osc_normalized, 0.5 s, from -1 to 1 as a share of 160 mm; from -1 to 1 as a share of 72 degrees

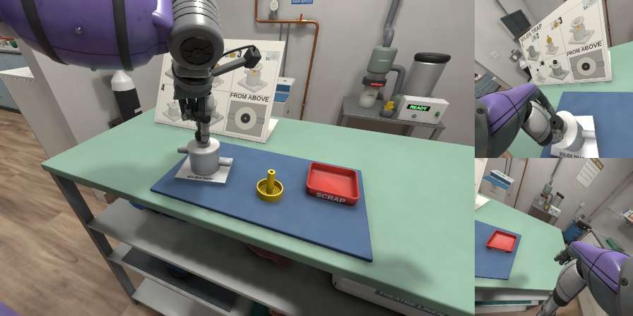R 388 -161 216, 0 0 -100, 91 -42 0, 96, tips 15 -12 123, 21 106 124, 4 106 125, -13 107 122. L 556 258 115, 0 0 -100, -73 -68 0, 17, tips 14 -24 124, 15 -69 125, 7 -44 65, -10 -41 57. Head 22 34. Camera 205 33 325, 77 31 -56, 38 -93 0

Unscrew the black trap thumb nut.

[0.000, 0.000, 0.000, 0.000, 0.000, 0.000, -1.00, 0.000, 0.000, 0.000, 0.000, 0.000, 0.000, 0.000, 0.000, 0.000, 0.000, 0.000, 0.000, -0.004, 0.001, -0.001, 0.002, -0.003, -0.779, 0.51, 0.006, 0.024, 0.001, 0.000, -0.021, 0.000, -0.003, 0.001, 0.048, 0.000, 0.006, 0.049, 0.000, 0.000]
